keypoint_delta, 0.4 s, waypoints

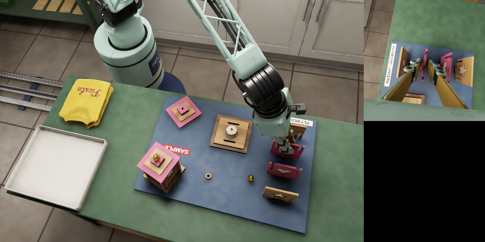R 228 983 420, 33 94 -10, -28 0 -96, 26. Camera 1103, -11 87 47, 99 13 0

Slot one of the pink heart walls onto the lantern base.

R500500500493499475507499525
